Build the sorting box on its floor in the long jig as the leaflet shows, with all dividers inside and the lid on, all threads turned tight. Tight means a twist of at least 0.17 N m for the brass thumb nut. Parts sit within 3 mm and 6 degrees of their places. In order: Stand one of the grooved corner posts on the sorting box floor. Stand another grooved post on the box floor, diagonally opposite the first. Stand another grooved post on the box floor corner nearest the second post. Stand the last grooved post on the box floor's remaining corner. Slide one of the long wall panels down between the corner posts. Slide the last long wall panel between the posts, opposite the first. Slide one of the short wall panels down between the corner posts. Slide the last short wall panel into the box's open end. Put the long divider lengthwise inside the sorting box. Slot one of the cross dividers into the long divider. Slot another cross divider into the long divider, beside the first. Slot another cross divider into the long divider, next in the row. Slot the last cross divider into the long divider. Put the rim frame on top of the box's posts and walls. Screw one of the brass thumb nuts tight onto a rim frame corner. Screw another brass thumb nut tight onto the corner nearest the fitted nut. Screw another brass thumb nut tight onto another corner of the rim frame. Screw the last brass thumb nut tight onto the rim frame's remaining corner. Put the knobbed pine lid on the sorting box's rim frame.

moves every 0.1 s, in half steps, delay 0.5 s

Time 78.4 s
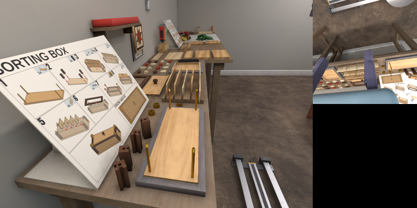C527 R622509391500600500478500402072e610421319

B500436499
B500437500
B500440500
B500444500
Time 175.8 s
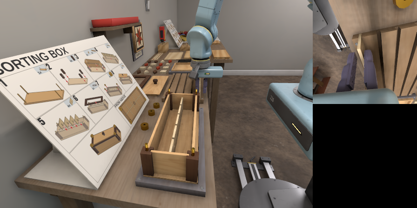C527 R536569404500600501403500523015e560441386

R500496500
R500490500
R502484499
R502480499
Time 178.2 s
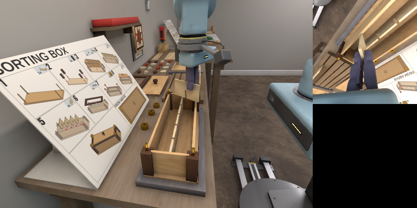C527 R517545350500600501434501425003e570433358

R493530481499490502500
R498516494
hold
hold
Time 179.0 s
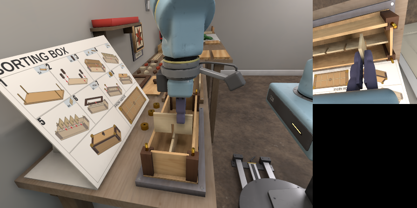C527 R509550325499600500478500403003e561440350

R500506500
hold
hold
R500508500
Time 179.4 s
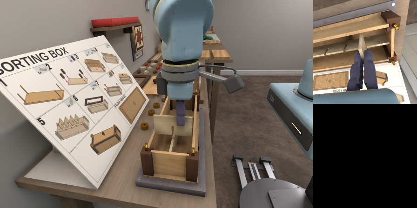C527 R509552326500600500478500403003e560442350

R500518500501498502500
R500528500
R500532500500500500500
R500526500
R500516500
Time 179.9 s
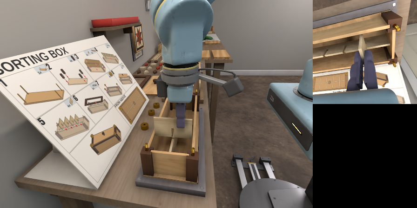C527 R508553326500600500478500403003e559442349

R500510500
R500508500
R500504500
hold
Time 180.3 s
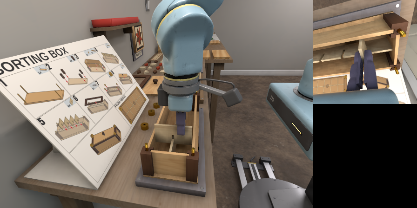C527 R509559326500600500478500402003e556445348

hold
R500514500
R502526499
R502524499
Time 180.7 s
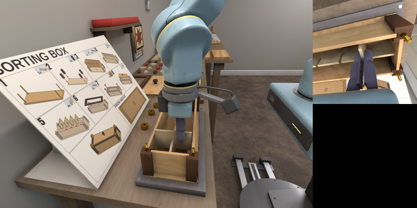C527 R509561326500600500478500402003e555446348

R500516500
hold
hold
R500502500500500500510
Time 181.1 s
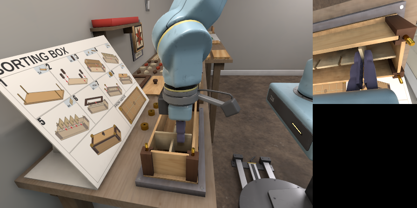C527 R509564326500600500478500402003e554448347

R500502500500500500509
hold
hold
R499496498
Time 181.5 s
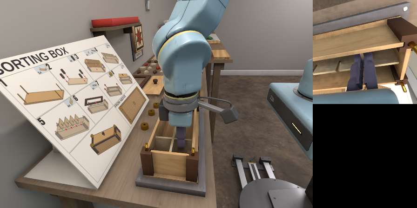C527 R509566326500600500478500402003e553449347

R498474494
R501448496500502500500
R508436521500512500500
R516438551500524500500
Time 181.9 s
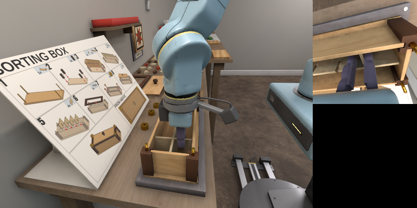C527 R509566326500600500478500402015e553449347

R524462580500536500500
R531488595500544500500
R531500604500546500500
R534500607500548500500
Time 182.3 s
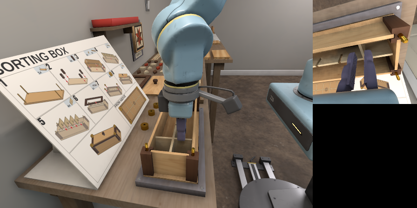C527 R509557327500600500474500403015e558443349

R533502605500548500500
R532502607502548499500
R533500605501546498500
R533500603499546498500
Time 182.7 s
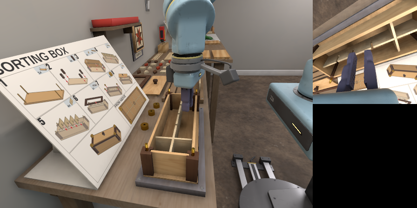C527 R516552347500600500445500416015e565436358

R533500605500548500500
R531500605500548500500
R533500605500548500500
R531500605500546500500e510498551
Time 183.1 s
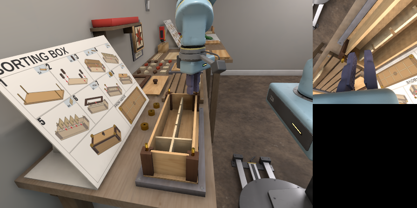C527 R523552370500600501419500441015e569433367

R533500605502546499500e510502551
R533502605502548499500e505506548
R530512600500546500500
R528524592500542500500
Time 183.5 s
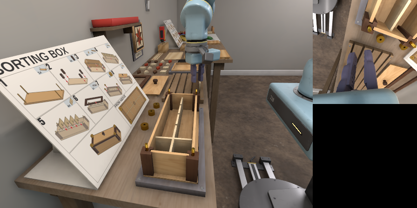C527 R530552393500600500403500475015e571432377

R519540561500528500500
R509546526500512500500
R502530506
hold
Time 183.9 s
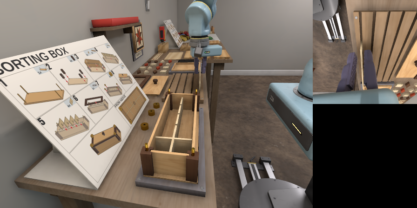C527 R538553416500600501401500510015e573433388

R500500500
hold
R500502500
R499512498
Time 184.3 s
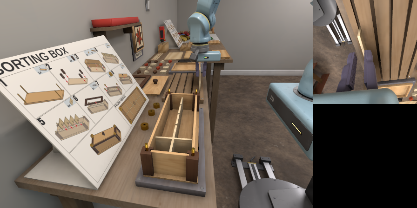C527 R541561424500600500403500523015e568438396

R499524498
R500528500
R502524499
R504522499
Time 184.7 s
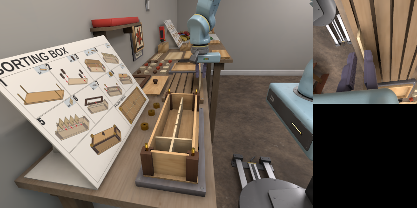C527 R541561424500600501403500523015e568438396

R504520499
hold
hold
hold
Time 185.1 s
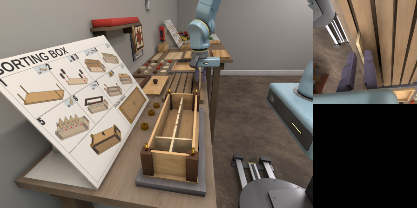C527 R541566424500600501403500523015e565441399

R500500500500500500485
hold
hold
hold
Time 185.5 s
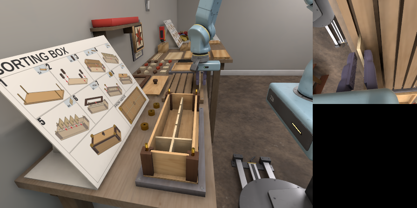C527 R541569424500600501403500523015e564443400

hold
hold
hold
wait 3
R500498500
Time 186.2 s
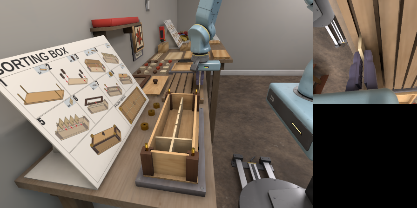C527 R541569424500600501403500523004e564443400

R502490499
R502484499
R502480499
R500470500
R500452500
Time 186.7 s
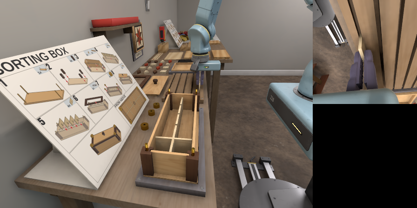C527 R541569424501600501403501523003e564443400

R498430494500496500500
R495412483500490500500
R486420458500478500500
R475452426502462499500
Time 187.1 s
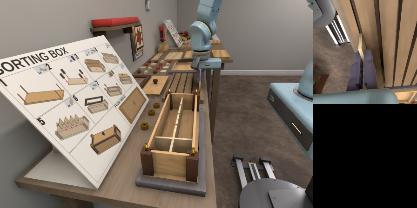C527 R542565424500600501403500523003e567439397

R465482404501450498500
R463496398499446498500
R465498398498446501500
R465500396498444501500
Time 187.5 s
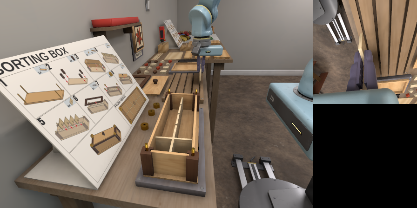C527 R541549421500600501402500517003e577430387

R465500396500444500500
R464500394500446500500
R464500394500446500500
R463500398500446500500
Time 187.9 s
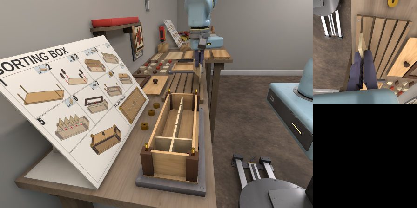C527 R533544401500600501402501480003e578428378

R463500398498444501500
R465500396498444501500
R465500396500446500500
R465502396500446500500
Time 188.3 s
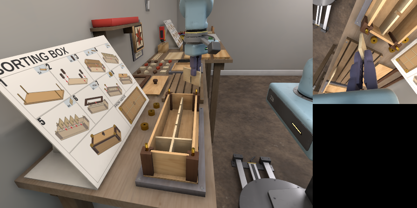C527 R525544377500600501419501441003e575429370

R470512415498456501500
R482530449498474501500
R492530477499488502500
R498516492
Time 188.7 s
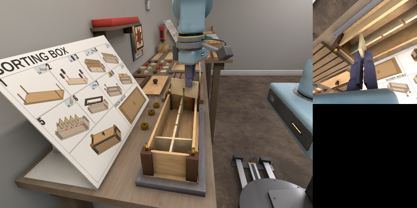C527 R517544355500600500451501413003e570432362

R500502500500500500500
hold
hold
hold
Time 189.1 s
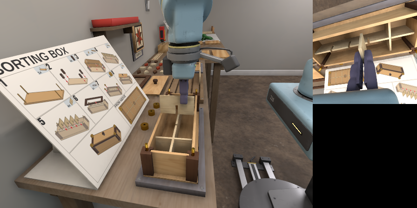C527 R512549339500600500477500403003e563437357

R500500500502500506500
R502498499503500510500
R502498499503500512500
R501500502503500510500
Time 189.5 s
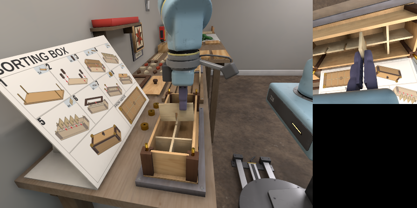C527 R512550339500600500478500403003e563437357

hold
hold
hold
R500504500
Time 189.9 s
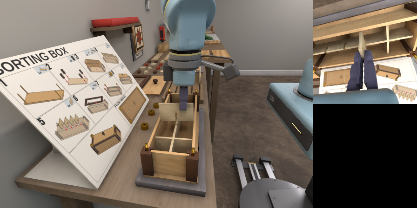C527 R512549339495600501478500403003e565436355

R500508500
R500512500
R500510500
hold
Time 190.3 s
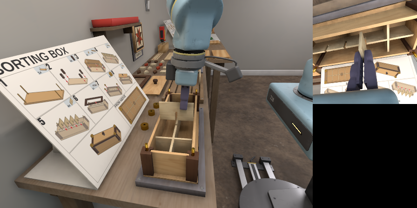C527 R512549339492600502478500403003e566436355

hold
hold
R500510500
R500520500
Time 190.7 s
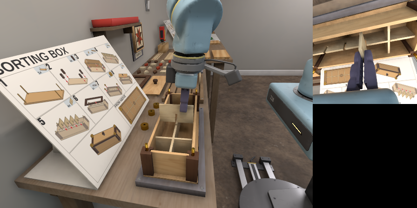C527 R512551339492600502478500403003e565437354

R499530498
R499530498
R500524500
R500516500
R500510500
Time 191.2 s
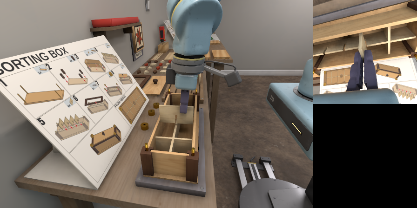C527 R512553339492600502478500403003e563438354

R500508500
hold
R500502500
hold
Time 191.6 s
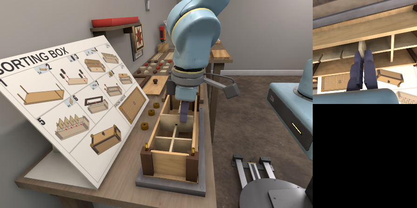C527 R512559339492600502478500403003e560441353

hold
R500512500
R500526500
R500524500
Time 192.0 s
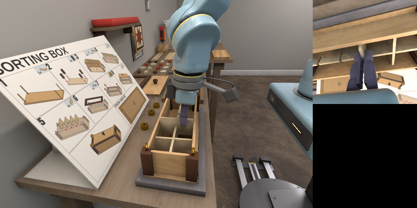C527 R512560339492600502478500403003e559441352

R502516499
hold
R500502500
hold
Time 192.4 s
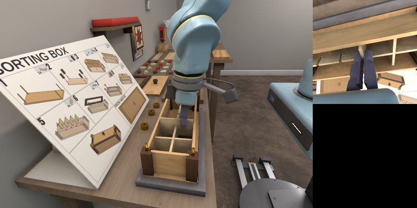C527 R512562339492600502478500403003e558443352

hold
R500502500500500500510
R500502500500500500509
hold
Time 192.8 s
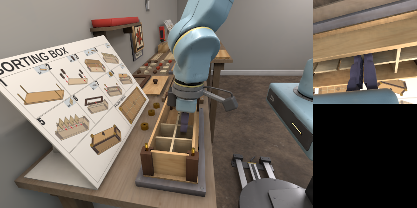C527 R512565339492600502478500403003e556444351

hold
R499484498
R498460492
R504442507500506500500
R512440536498516501500
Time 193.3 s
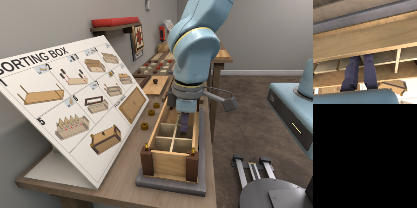C527 R512565339492600502478500403015e556444351

R521454567498528499500
R527480588497536497500
R530496600496542499500
R530502602496542499500
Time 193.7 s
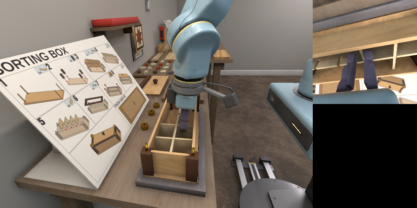C527 R512559338492600502477500403015e561440352

R530500602498542499500
R530500602497542497500e513492554
R532500601497542497500e513494554
R532500601498542499500e513496548
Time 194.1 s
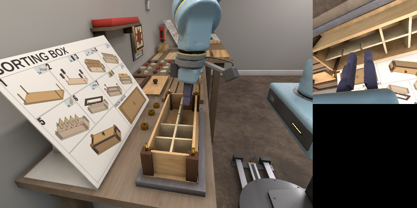C527 R517552354493600502455499411015e568434362

R530500600499542498500e513498546
R530500602499542498500e511500547
R530502602498542499500
R532500599498542499500
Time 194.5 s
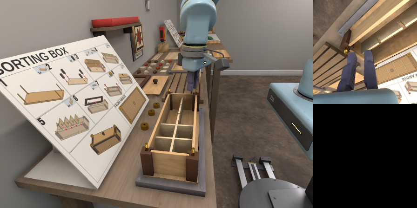C527 R524552376495600501429497430015e571431374

R530500600499542498500
R530500602499542498500
R530500602499542498500
R532500601499542498500
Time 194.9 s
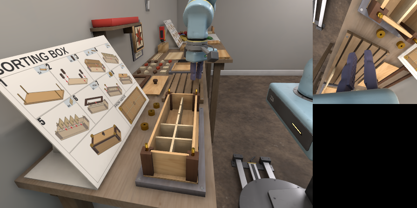C527 R531552399496600501410497456015e574431384

R529508598499542498500
R528520592499540498500
R522534571499530498500
R513544538499516498500
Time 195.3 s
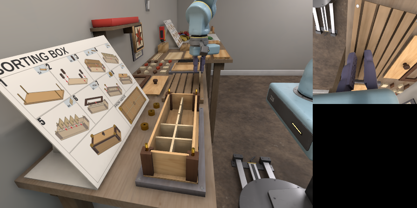C527 R538552421498600501401498487015e575433394

R504538513
hold
R500502500
R500500500
